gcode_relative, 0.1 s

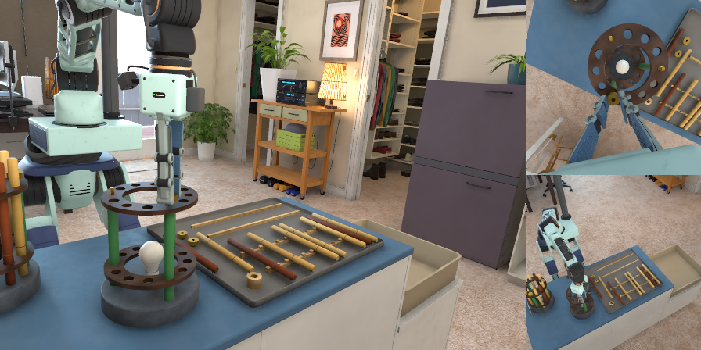R 695 -67 942, 0 0 -100, -67 74 0, 24. Base. Camera 1232 -363 1131, -71 66 -25, 67 74 7

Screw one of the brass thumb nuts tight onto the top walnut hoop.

G91 G1 X0.0 Y0.0 Z0.0 A0.0 B0.0 C-12.7 S0.4
